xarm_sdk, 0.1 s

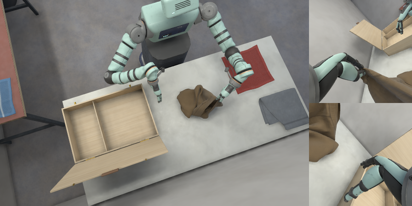R 456 -220 998, 0 0 -100, 100 0 0, 81, tips 13 -10 103, 18 89 104, 3 90 105. L 622 87 1113, 19 -28 -94, -53 78 -34, 0, tips 14 -40 102, 18 -46 105, 2 -42 103. Base. Camera 749 -350 2243, -19 7 -98, 32 95 1
right.set_servo_cartesian([456.1, -219.7, 998.5, -179.8, 0.1, 90.0])
right.set_gripper_position(850)
right.move_thumb(12.6, -10.3, 103.3)
right.move_index(17.8, 89.0, 104.3)
right.move_middle(3.4, 89.6, 105.3)
left.set_servo_cartesian([621.5, 87.2, 1113.0, -160.1, 0.2, -145.8])
left.set_gripper_position(0)
left.move_thumb(14.1, -40.4, 101.9)
left.move_index(18.3, -45.5, 105.4)
left.move_middle(1.7, -41.6, 102.8)
base.move(0.0, 0.0, 0.0)

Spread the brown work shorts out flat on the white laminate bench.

right.set_servo_cartesian([453.8, -220.2, 1022.5, -180.2, 0.2, 89.9])
left.set_servo_cartesian([618.9, 88.1, 1137.3, -160.0, 0.2, -145.8])
left.move_thumb(19.1, -71.1, 80.3)
left.move_index(15.3, -18.4, 89.2)
left.move_middle(4.6, -33.4, 97.9)
